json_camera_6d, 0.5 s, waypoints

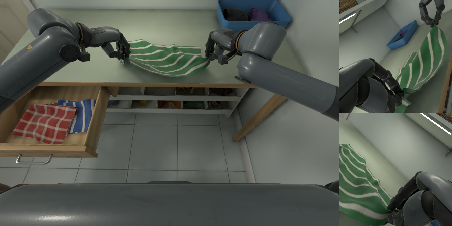R 152 -213 567, -11 23 97, -33 -92 18, 0, tips 15 38 123, 24 53 125, 6 53 126, -13 47 121. L -170 -206 556, 18 32 93, -65 75 -13, 0, tips 17 -46 121, 25 -60 123, 6 -46 124, -13 -49 121. Base. Head 0 60. Camera 1310, 0 -50 -87
{"right": {"position": [0.152, -0.213, 0.567], "rotation": [-0.937, 0.304, -0.175, -0.334, -0.924, 0.185], "gripper": 0.000, "thumb": [0.015, 0.038, 0.123], "index": [0.024, 0.053, 0.125], "middle": [0.006, 0.053, 0.126], "ring": [-0.013, 0.047, 0.121]}, "left": {"position": [-0.170, -0.206, 0.556], "rotation": [0.740, 0.580, -0.340, -0.648, 0.750, -0.132], "gripper": 0.000, "thumb": [0.017, -0.046, 0.121], "index": [0.025, -0.060, 0.123], "middle": [0.006, -0.046, 0.124], "ring": [-0.013, -0.049, 0.121]}, "base": [0.000, 0.000, 0.000], "head": [0.002, 1.051]}

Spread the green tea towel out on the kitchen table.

{"right": {"position": [0.164, -0.248, 0.490], "rotation": [-0.925, 0.331, -0.189, -0.363, -0.915, 0.177], "gripper": 0.000, "thumb": [0.019, 0.052, 0.119], "index": [0.023, 0.046, 0.122], "middle": [0.006, 0.045, 0.122], "ring": [-0.012, 0.048, 0.120]}, "left": {"position": [-0.177, -0.241, 0.486], "rotation": [0.740, 0.580, -0.339, -0.644, 0.756, -0.113], "gripper": 0.000, "thumb": [0.021, -0.065, 0.111], "index": [0.024, -0.048, 0.119], "middle": [0.006, -0.038, 0.120], "ring": [-0.013, -0.049, 0.121]}, "base": [0.000, 0.000, 0.000], "head": [0.001, 1.051]}
